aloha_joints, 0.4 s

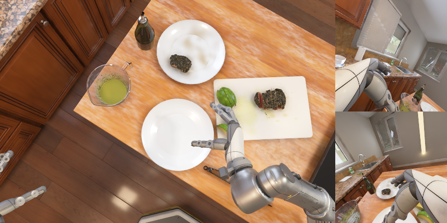R joints 27 50 -6 132 -149 85 -77, 604 -218 241, 56 56 -61, 72 -69 1, 104, tips 9 -10 133, 25 112 135, 7 113 135, -11 113 131. L joints 8 65 8 128 -131 42 -90, 578 271 303, 54 -74 -41, -84 -48 -24, 104, tips 9 10 133, 25 -112 135, 6 -113 135, -11 -113 131. Torso joints 807. Camera 509 -74 1081, 18 -6 -98, -22 -97 1
[0.147, 1.137, 0.132, 2.226, -2.285, 0.735, -1.562, 1.00, 0.009, 0.010, 0.133, 0.025, -0.112, 0.135, 0.006, -0.113, 0.135, -0.011, -0.113, 0.131, 0.473, 0.872, -0.100, 2.301, -2.598, 1.482, -1.336, 1.00, 0.009, -0.010, 0.133, 0.025, 0.112, 0.135, 0.007, 0.113, 0.135, -0.011, 0.113, 0.131, 0.807]

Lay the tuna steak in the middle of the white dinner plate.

[0.146, 1.138, 0.133, 2.226, -2.282, 0.733, -1.563, 1.00, 0.009, 0.010, 0.133, 0.025, -0.112, 0.135, 0.006, -0.113, 0.135, -0.011, -0.113, 0.131, 0.544, 0.799, -0.212, 2.000, -2.664, 1.290, -1.449, 1.00, 0.009, -0.010, 0.133, 0.025, 0.112, 0.135, 0.007, 0.113, 0.135, -0.011, 0.113, 0.131, 0.806]
